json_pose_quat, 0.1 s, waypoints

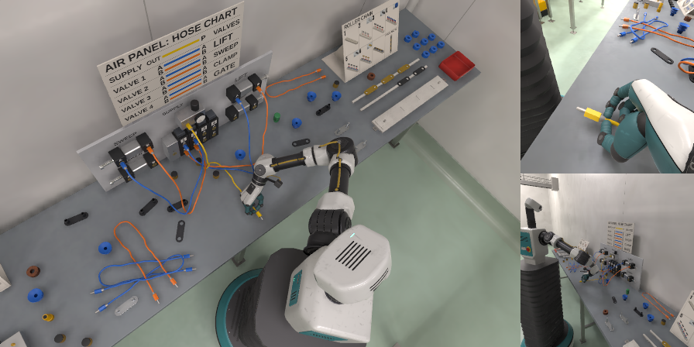R 215 -349 879, -33 29 -90, 66 75 0, 0, tips 18 37 106, 21 53 108, 7 45 62, -10 42 56, -22 42 51. Base. Camera 245 167 2301, -1 -44 -90, -97 -21 11
{"arm": {"position": [0.215, -0.349, 0.879], "rotation": [0.211, -0.342, -0.912, -0.080], "gripper": 0.000, "thumb": [0.018, 0.037, 0.106], "index": [0.021, 0.053, 0.108], "middle": [0.007, 0.045, 0.062], "ring": [-0.010, 0.042, 0.056], "little": [-0.022, 0.042, 0.051]}, "base": [0.000, 0.000, 0.000]}

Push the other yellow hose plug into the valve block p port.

{"arm": {"position": [0.215, -0.349, 0.898], "thumb": [0.018, 0.043, 0.103], "index": [0.020, 0.047, 0.104], "middle": [0.007, 0.045, 0.063], "ring": [-0.010, 0.044, 0.055], "little": [-0.021, 0.042, 0.051]}}
